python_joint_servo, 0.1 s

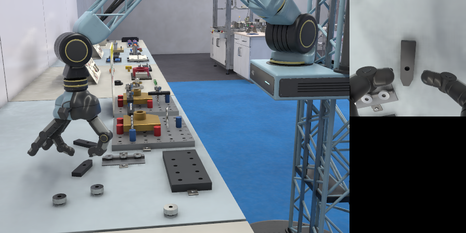R joints -36 51 -10 82 10 47 37, 732 396 46, 0 0 -100, 97 -24 -1, 38, tips 0 -32 157, 30 124 157, 0 30 160, -30 119 162. Torso joints 537. Base. Camera 521 1415 427, -4 -96 -27, -100 4 -1
arm.servo_j([-0.635, 0.896, -0.166, 1.436, 0.182, 0.827, 0.645])
arm.gripper.move(0.038)
arm.move_thumb(0.000, -0.032, 0.157)
arm.move_index(0.030, 0.124, 0.157)
arm.move_middle(0.000, 0.030, 0.160)
arm.move_ring(-0.030, 0.119, 0.162)
torso.move(0.537)
base.move(0.000, 0.000, 0.000)

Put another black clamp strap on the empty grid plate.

arm.servo_j([-0.634, 0.911, -0.163, 1.442, 0.184, 0.800, 0.643])
arm.gripper.move(0.039)
arm.move_index(0.030, 0.124, 0.158)
arm.move_ring(-0.030, 0.124, 0.156)
